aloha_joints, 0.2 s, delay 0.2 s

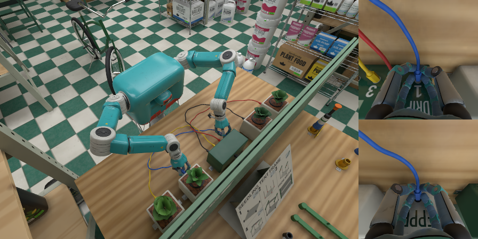R joints 111 64 -107 110 85 -59 29, 527 -241 874, 37 -3 -93, 71 66 26, 17, tips 0 -15 124, 12 0 124, 0 16 124, -19 0 124. L joints 110 42 -99 96 87 -62 30, 548 93 873, 37 -3 -93, -61 75 -27, 16, tips 0 11 124, 14 0 124, 0 -19 123, -17 0 123. Torso joints 324. Base. Camera 770 -479 1791, -43 41 -80, 72 69 -3
[1.912, 0.729, -1.730, 1.669, 1.515, -1.087, 0.523, 0.13, 0.000, 0.011, 0.124, 0.014, 0.000, 0.124, 0.000, -0.019, 0.123, -0.017, 0.000, 0.123, 1.937, 1.121, -1.873, 1.921, 1.478, -1.023, 0.513, 0.14, 0.000, -0.015, 0.124, 0.012, 0.000, 0.124, 0.000, 0.016, 0.124, -0.019, 0.000, 0.124, 0.324, 0.000, 0.000, 0.000]

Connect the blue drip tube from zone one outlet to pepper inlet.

[1.903, 0.718, -1.727, 1.633, 1.523, -1.085, 0.496, 0.00, 0.000, -0.010, 0.110, -0.017, 0.000, 0.102, 0.000, 0.012, 0.104, 0.016, 0.000, 0.103, 1.928, 1.109, -1.870, 1.890, 1.487, -1.020, 0.493, 0.00, 0.000, 0.007, 0.111, -0.015, 0.000, 0.104, 0.000, -0.014, 0.105, 0.010, 0.000, 0.106, 0.324, 0.000, 0.000, 0.000]
